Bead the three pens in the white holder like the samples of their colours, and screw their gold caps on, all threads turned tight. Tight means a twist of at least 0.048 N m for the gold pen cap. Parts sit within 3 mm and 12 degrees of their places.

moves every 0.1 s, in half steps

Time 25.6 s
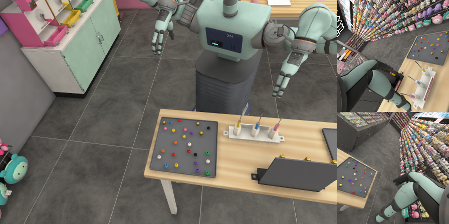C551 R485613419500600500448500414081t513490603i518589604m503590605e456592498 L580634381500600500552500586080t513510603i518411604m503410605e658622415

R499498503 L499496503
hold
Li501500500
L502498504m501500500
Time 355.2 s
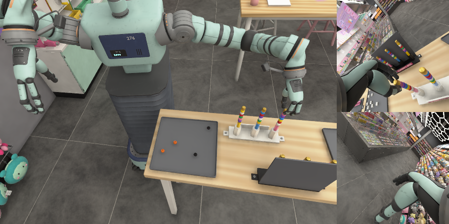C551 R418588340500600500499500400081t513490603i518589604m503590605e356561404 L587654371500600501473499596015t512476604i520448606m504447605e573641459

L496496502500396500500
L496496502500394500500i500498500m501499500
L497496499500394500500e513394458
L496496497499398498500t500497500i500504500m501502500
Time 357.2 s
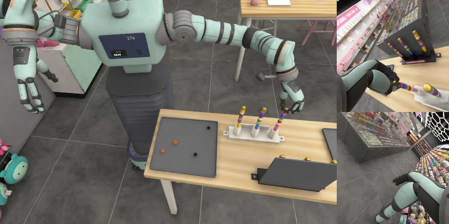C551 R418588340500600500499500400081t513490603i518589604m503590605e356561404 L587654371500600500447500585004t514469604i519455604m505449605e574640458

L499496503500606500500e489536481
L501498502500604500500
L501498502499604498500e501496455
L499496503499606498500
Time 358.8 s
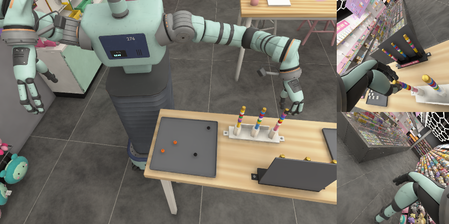C551 R418588340500600500499500400081t513490603i518589604m503590605e357561404 L587654371500600501449499586013t514473604i519450604m504444605e574638459

L498496501498394501500
L496498502500394500500t499502500i500498501m501501500
L496494500499404498500t498496500i501500501m501504500e500374438
L497494499499422498500i501501501m501505500e488384442
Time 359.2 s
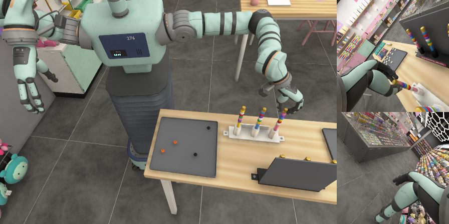C551 R418588340500600500499500400081t513490603i518589604m503590605e356561404 L587654370500600501404500527014t514474604i519448605m505446605e576614451

L498494501498438501500i501503501m500505500e484420448
L503492505498442501500t500496500i500504500m500505500e492482455
L502494508498456501500t500501500i500505500m500501499
L497496504500480500500i500506500m500500499
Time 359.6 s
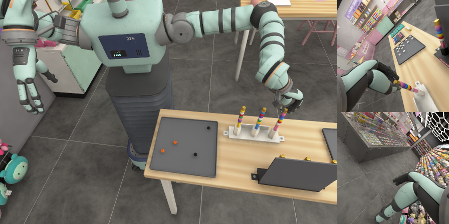C551 R418588340500600500499500400081t513490603i518589604m503590605e357561404 L587654370500600500401500485008t512472605i520451606m505449606e574605442

Lt501494498i499502499m500503498
Lt502487496i499503498m500506498
Lt501488497
Li499504498
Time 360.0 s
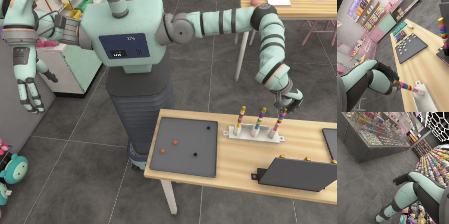C551 R418588340500600500499500400081t513490603i518589604m503590605e356561404 L587654370500600500402500483006t513470604i520453605m506450605e574606441

Lt500491497e503522496
Lm499507497e504532500
L499500503500518500500e506536513
L496500502500556500500
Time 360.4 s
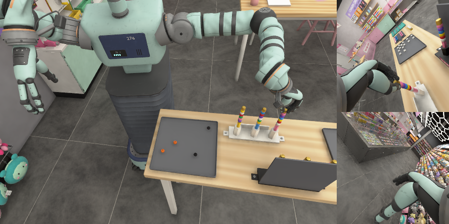C551 R418589340500600500499500400081t513490603i518589604m503590605e356561404 L587654370500600500401500488006t513470604i520453605m505450605e575611442

L495498504500588500500e510586564
L499496507498600501500t500489497
L503498507498602501500t500488496m500507497
L502498504499604498500t500487495i499505498m500508497
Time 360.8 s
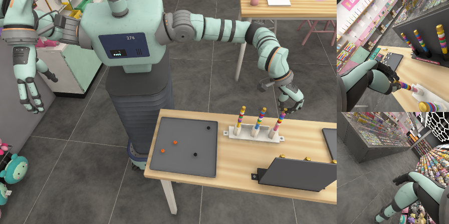C551 R418588341500600500499500400081t513490603i518589604m503590605e356561404 L587654371499600500417499556005t513470604i520453605m505450605e575633454

L499498503499606498500e478584515
L496498502499606498500
L498498501499606498500e488534484
L499498503500606500500
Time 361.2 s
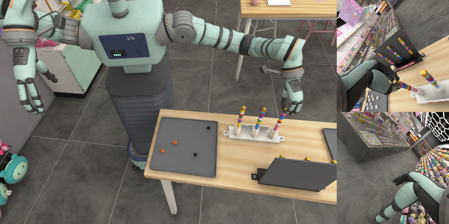C551 R418588340500600500499500400081t513490603i518589604m503590605e356561404 L587654371500600501482500598005t513470604i520454604m506450605e571646456

L499498503500606500500e502492457
L501498502500604500500
L500498500500604500500e508460437
L498498501500606500500t499488496i499504499
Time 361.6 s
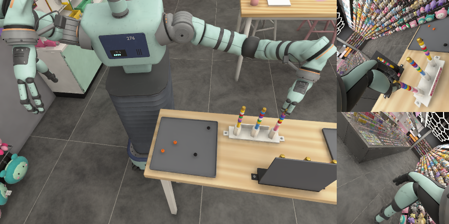C551 R418588340500600500499500400081t513490603i518589604m503590605e356561404 L588654371500600501550500587005t513470604i520454604m506450605e572641445

L498496501499578498500t499492498i499502500m499506498
L499496503499498498500t500498500i500501500m500501500
L497496504500428500500t500501500i500499500m500499500e496542544
L498496505500398500500i500498500m500498500
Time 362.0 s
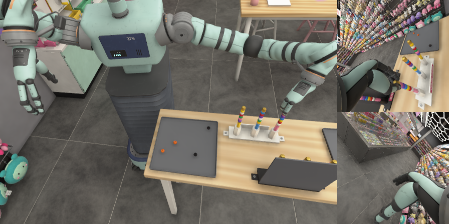C551 R418589340500600500499500400081t513490603i518589604m503590605e356561404 L587654371500600500564500577007t513471605i520454605m505449606e573640444

L498496505500392500500t501502500i500497500m500498500e492542557
L497496504500394500500i500497500m500498500
L496496500499394498500t500503500i500497500m500497500e499508540
L496496500499396498500
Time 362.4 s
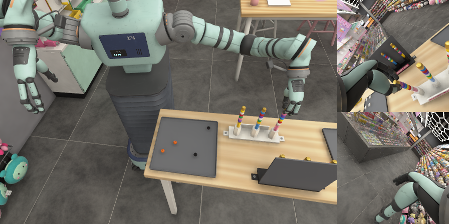C551 R418588340500600500499500400081t513490603i518589604m503590605e356561404 L587654371500600501488499599012t513473605i520450605m505447606e572645456

L496496502498396501500i500497500m500499500e511466515
L496494502498396501500i500497500
L496494502497394499500t500501500e518420478
L496496500498394501500
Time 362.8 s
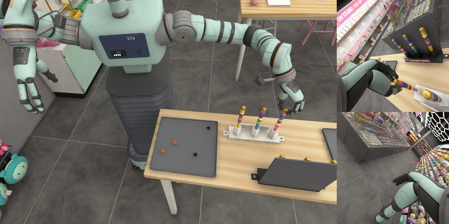C551 R418588341500600500499500400081t513490603i518589604m503590605e357561404 L587654371500600501421500561016t513475605i520447605m505445606e575633456

L495496498498398501500t500496500i500503501m500505500
L497496499500404500500t500495500m500506500e495380434
L499494503500410500500t500495500i500505500m500506500e488432428
L503492505497440499500t500495500i500507500m500506500
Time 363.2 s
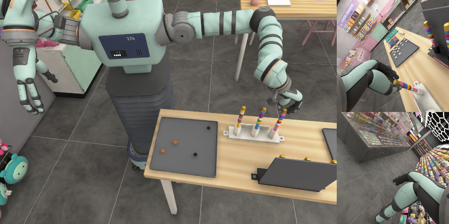C551 R418589340500600500499500400081t513490603i518589604m503590605e356561404 L587654370500600501400500493010t513472605i520450606m505450606e575610443

L502494504499478498500t500500499i500507500m500501499
L498498505500496500500t500496499i499502499m500503498
L496498506498502501500t501490497i498502498m500505497
L498498505500524500500t501487496i498502498
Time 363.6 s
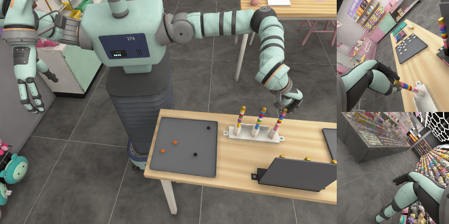C551 R418588341500600500499500400081t513490603i518589604m503590605e357561404 L587654371500600500401500483008t513472605i520452606m506451605e574609441

L496498502500552500500e504490540
L494496501501570502500t501490497i499505498m499505498
L495494503501584502500t501489497i499506498m499506498
L501496506498594501500t501488496i499507497m499507497
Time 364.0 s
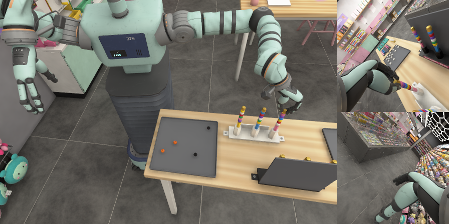C551 R418588340500600500499500400081t513490603i518589604m503590605e356561404 L586654370499600501405499533007t513471604i520451606m505451606e576618452

L503496505497602499500t501486495m500507497
L500496504499606498500t500486495
L499496503499606498500e482574509
L499496503500604500500
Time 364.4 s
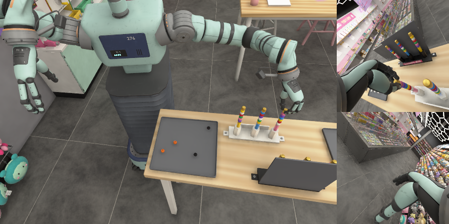C551 R418588340500600500499500400081t513490603i518589604m503590605e356561404 L587654371500600500447499585006t514470604i520452605m506451606e573640459

L498496501500604500500e492526475
L499496503499606498500
L499496503499606498500e503488450
L498496501500606500500
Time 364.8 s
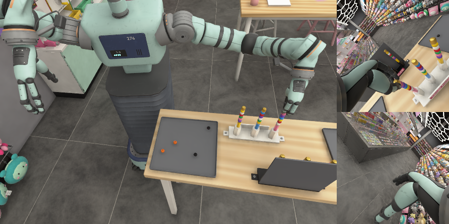C551 R418588340500600500499500400081t513490603i518589604m503590605e356561404 L587654371500600500533500594006t514470604i520452605m506451606e573642452

L498496501500606500500e505456427
L498494501499598498500t499489496i499505498m499506497
L498494501499532498500t500495498i499502499m500503499
L497494504500448500500t500501500i500499500m500499500
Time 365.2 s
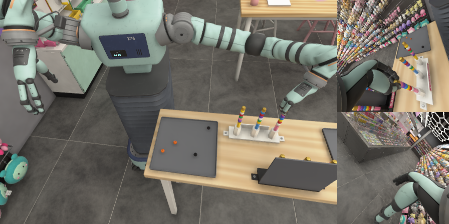C551 R418589340500600500499500400081t513490603i518589604m503590605e356561404 L588654370500600500580500561006t514470604i520452605m505452605e574634441

L497494508500406500500t500501500i500499500e497544563
L497494508500396500500t500502500i500498500m500498500
L497496504500394500500t500502500i500498500m500498500e495526555
L496496500499394498500t500504500i500496500m500496500
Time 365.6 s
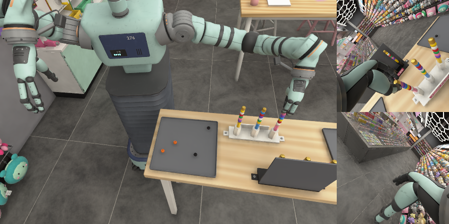C551 R418588341500600500499500400081t513490603i518589604m503590605e356561404 L587654371500600501516499599011t513473605i520449605m506449606e573642455

L496496500499396498500e503488534
L496496502498396501500t500502500m500497500
L496496502498396501500m500499499e513450498
L496496502500396500500
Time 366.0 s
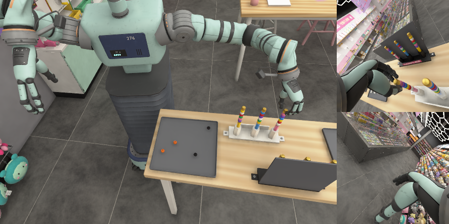C551 R418588340500600500499500400081t513490603i518589604m503590605e356561404 L587654371500600501441499581017t513476605i521446605m506445606e575635460

L497496499500394500500
L497496499498396501500t499498500i499501500m500502500
L498494501497418499500t499495500i499505500m500505500
L499494503499444498500t500495500e486406456
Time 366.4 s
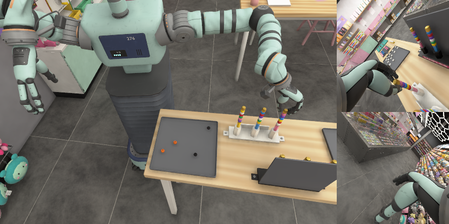C551 R418589340500600500499500400081t513490603i518589604m503590605e357561404 L587654370500600501402500521014t513474605i520447605m506447605e576610450

L499494503498456501500t500495500i500505500m500505500e484432461
L500492504498460501500i500505500
L501494506500460500500t500498500i500501500m500501500
L498496505500470500500t501493498i499502499m500503499
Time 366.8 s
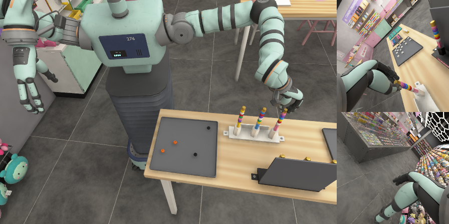C551 R418588340500600500499500400081t513490603i518589604m503590605e357561404 L587653371500600500401500489009t512472605i520452606m506450606e574603442

L496498502500486500500t502487496i499504498m499505497
Lt502485494i499506497m499507496
hold
Lt502486495i499507498m500508497
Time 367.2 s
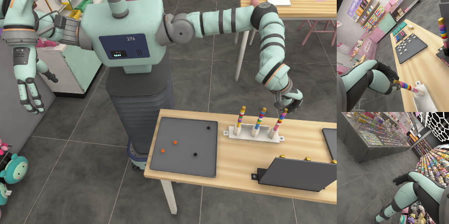C551 R418588340500600500499500400081t513490603i518589604m503590605e356561404 L587654370500600500402500483006t513470604i520452605m505450605e574605441

Lt502487496
hold
Le503518496
Le504526500
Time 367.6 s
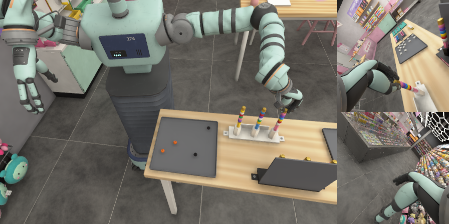C551 R418588340500600500499500400081t513490603i518589604m503590605e356561404 L587654370500600500401500483006t513470605i520452605m506451605e574606441

L498498505500506500500e504532500
Re505502496 L497500504500538500500e508536527
L496498502500574500500
L498496505500594500500
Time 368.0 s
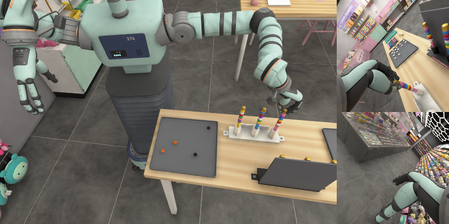C551 R418588340500600500499500400081t513490603i518589604m503590605e356561404 L586654370500600501401500512006t513470605i520452605m506451605e576614447

L502496508498600501500
L501496506498604501500
L499496503499606498500
L498496501499604498500e480572505
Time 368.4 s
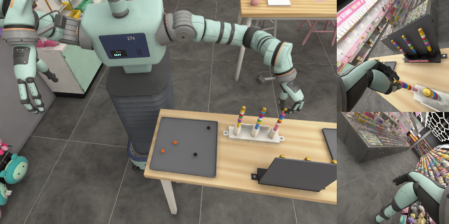C551 R418588341500600500499500400081t513490603i518589604m503590605e356561404 L587654371499600500430499571006t514470605i520452605m506451605e574639458

L498496501499606498500
L499496503499606498500e491526476
L499498503500604500500
L499498503500606500500t500486495e504484452
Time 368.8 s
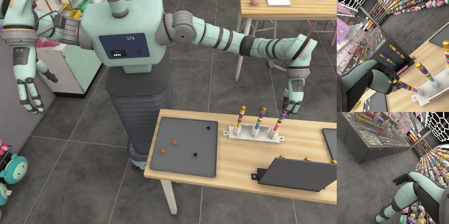C551 R418588340500600500499500400081t513490603i518589604m503590605e356561404 L587654371499600500512500599006t514470605i520452605m506451605e572645454

L501496502499606498500
L498496501499606498500
L498496501500602500500t499487496m499506498e503446428
L499494503500540500500t500494498i499503499m500503499
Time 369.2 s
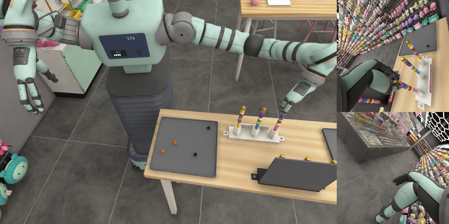C551 R418588340500600500499500400081t513490603i518589604m503590605e356561404 L588654371500600500580500560006t513470605i520452605m505451605e573636440

L497494504499454498500t500501500i500499500m501500500
L496496506501408497500m500499500e495548560
L496494506500396500500t501501500i500498500m500498500
L497494504498394501500t501502500i500497500m500498500e494528554
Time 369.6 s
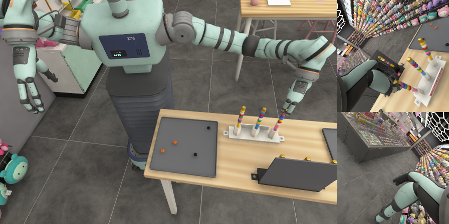C551 R418588341500600500499500400081t513490603i518589604m503590605e356561404 L587654371500600501538499593010t513472605i520451605m506449606e573643450

L498496501500394500500t501504500i500496500m500497499
L497498499500396500500t500504500i500495500m500496499e501498535
L496498500499396498500m500497500
L496496502499396498500t499501500m500499500e513454505
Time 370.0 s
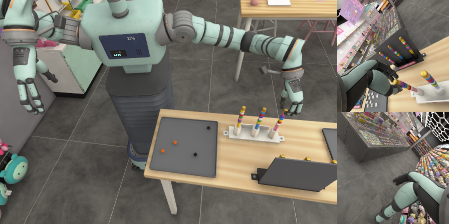C551 R418589340500600500499500400081t513490603i518589604m503590605e356562404 L587654371500600501460499592018t514476605i520446605m506445605e573641458

L497496504498396501500
L496494502498396501500
L495496498500396500500t499497500i500502500m500501500
L496496497500402500500t500493500i500506500m500505500e499370436
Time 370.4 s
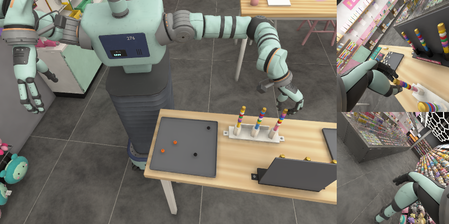C551 R418588341500600500499500400081t513490603i518589604m503590605e356561404 L586654371500600501407499536018t513476605i520446605m506445605e576621452

L501494502497412499500e489406434
L503492505497424499500t500494500i500506500m500505500e490466441
L501492506498454501500t500497500i499506500m500501500e495506462
L497496504500484500500t500497499i499502499m500502499e499510483
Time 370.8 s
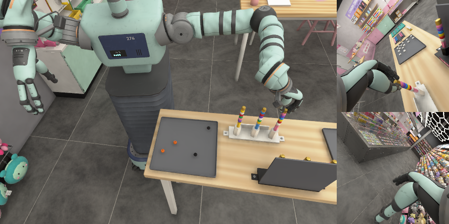C551 R418589340500600500499500400081t513490603i518589604m503590605e357561404 L587654370500600500401500484008t513471605i521451606m506449606e575609441

Lt501491497i499503498m499504498
L497498504500506500500t502486495i499504497m499506497
L497498504500538500500t502488496i499504498e506514531
L495498503498572501500i499505499
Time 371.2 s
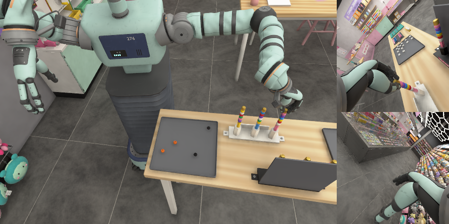C551 R418588340500600500499500400081t513490603i518589604m503590605e356561404 L587654370500600500400500495006t513469605i520451605m505449605e575610444

L497496504498590501500
L502494508500598500500t500489496i499506498m500506498
L503496507499602498500t500487495i498507497
L500496504499606498500i498507497m500507497
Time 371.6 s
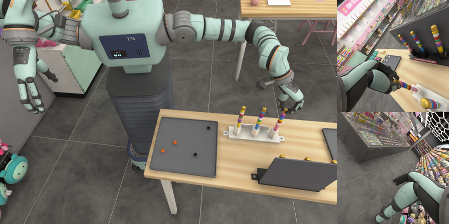C551 R418588341500600500499500400081t513490603i518589604m503590605e357562404 L587654371499600500416499554006t514469605i521452605m505450605e575633456

L499496503499606498500e480576509
L499496503501606497500
L498496501502606499500e491526476
L499498503500604500500
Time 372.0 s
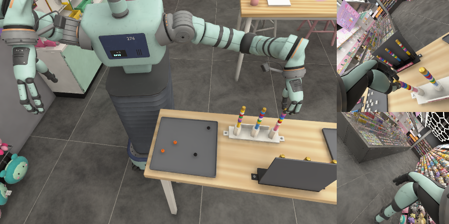C551 R418588340500600500499500400081t513490603i518589604m503590605e356561404 L587654371500600501490499600005t514469604i520452605m505450605e572645456

L499498503500606500500e502488453
L501496502499606498500
L500496500499604498500
L498496501500604500500t499487496m500506498e503446428
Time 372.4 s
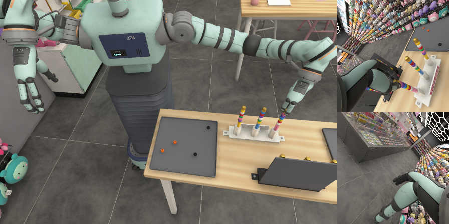C551 R418588340500600500499500400081t513490603i518589604m503590605e356561404 L588654371500600500565500576005t514469604i520452605m505450605e573639445

L499494503500550500500t499494498i499503499m500503499
L496494502499464498500t501500500i500499500m500499500
L495494504501410497500t500501500e497544559
L497494508500394500500t500501500i500498500m500498500
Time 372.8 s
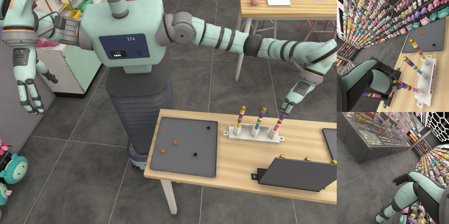C551 R418588340500600500499500400081t513490603i518589604m503590605e356561404 L587654371501600501557499582008t513471605i520450605m505448605e573640447

L498494505498394501500t500502500i500498500m500498500e493534556
L496496502497396499500t500503500i500496500m500497500
L496498500500396500500t500503500e501496535
L496496500500396500500t500503500
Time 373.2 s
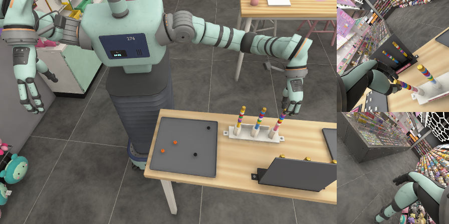C551 R418588340500600500499500400081t513490603i518589604m503590605e356562404 L587654371500600501481499598014t513473605i520447605m505446605e573643458

L496496502497394499500m500500499e512454503
L496496502498394501500t500502500m500501500
L497496499498396501500
L497496499500396500500t500499500m501500500
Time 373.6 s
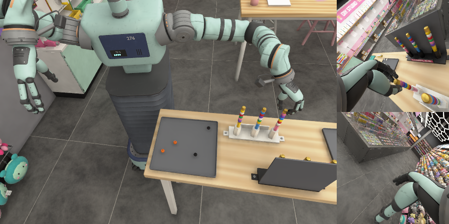C551 R418588341500600500499500400081t513490603i518589604m503590605e357561404 L587654371500600501417499555017t513475605i520446605m505446605e576628456

L497496499500406500500t500494500i500505500m500505500
L498494501497420499500m500505500e488392442
L500492504497430499500t500494500i500505500m500505500e487446444
L501492506498446501500t500498500i500505500m500501500
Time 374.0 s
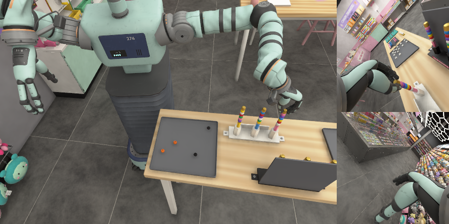C551 R418588340500600500499500400081t513490603i518589604m503590605e356561404 L587654370500600500400500501009t513472605i520450605m505449606e574606444

L500494504500472500500t500497499i500501500m500501499
Lt500492497i499503499m500504498
Lt501487495i499504498m500506497
Lt501489496
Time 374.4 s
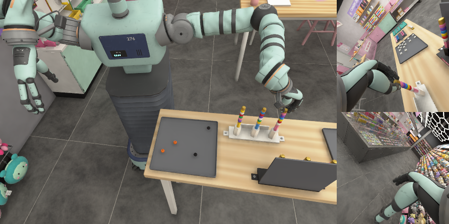C551 R418588340500600500499500400081t513490603i518589604m503590605e356561404 L587654370500600500402500482007t513470605i520451606m505449605e574607441

Lt501490497
hold
L499496503500512500500
L500496504500530500500e496462524
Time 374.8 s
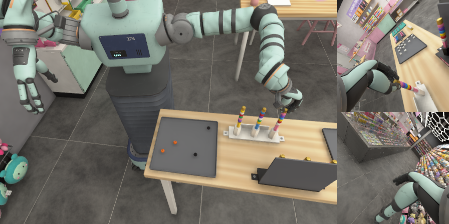C551 R418588340500600500499500400081t513490603i518589604m503590605e356562404 L587654370500600500401500486006t513470604i520452605m506450605e574606442

L497498504500540500500t501489497m499506498e495458531
L495496503498542501500t502488496i498505498m499507497e506512531
L497496504498542501500t502487495i498506498
L501498506500558500500t501487495m500508497
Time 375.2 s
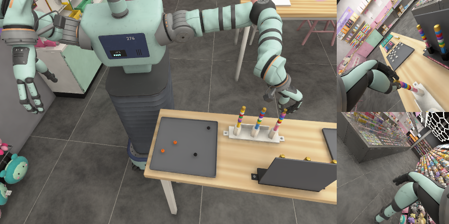C551 R418588341500600500499500400081t513490603i518589604m503590605e356561404 L587654370500600500402500517006t514469605i520451605m505450605e575608449

L500498504500584500500m500507497
L500498504500598500500i499507497
L498496505500604500500e485614534
L497496504500606500500
